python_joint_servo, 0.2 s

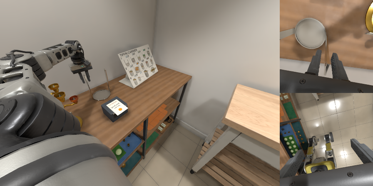R joints 152 34 -119 93 -41 99 -130, 370 -163 1253, 0 0 -100, 0 -100 0, 110. L joints 106 94 -106 54 -92 90 -133, 261 721 965, 0 1 -100, -100 6 0, 24. Torso joints 426. Base. Head 45 38. Camera 101 61 1311, 56 56 -62, 71 -71 0
right.servo_j([2.650, 0.587, -2.072, 1.630, -0.716, 1.728, -2.260])
right.gripper.move(0.110)
left.servo_j([1.858, 1.635, -1.844, 0.941, -1.599, 1.564, -2.319])
left.gripper.move(0.024)
torso.move(0.426)
base.move(0.000, 0.000, 0.000)
head.move(0.784, 0.663)

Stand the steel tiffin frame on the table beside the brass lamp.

left.servo_j([1.860, 1.635, -1.842, 0.941, -1.602, 1.568, -2.318])
left.gripper.move(0.000)
head.move(0.783, 0.663)
